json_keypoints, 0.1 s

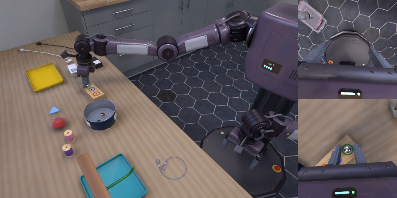R 593 -667 802, 13 -11 -98, -64 -77 0, 32. L 332 34 683, 0 0 -100, 0 -100 0, 110. Camera 878 123 1401, -49 -55 -68, -74 67 -2
{"right": {"points": [576.7, -653.7, 919.7, 609.2, -647.4, 801.5, 575.9, -687.0, 801.5]}, "left": {"points": [332.3, 33.6, 803.2, 332.1, -31.1, 683.1, 332.0, 98.9, 683.4]}}

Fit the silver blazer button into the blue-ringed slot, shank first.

{"right": {"points": [576.9, -653.6, 918.2, 599.1, -659.4, 800.0, 586.3, -674.7, 800.1]}, "left": {"points": [332.3, 33.8, 803.0, 332.2, -31.1, 683.0, 332.1, 98.9, 683.1]}}
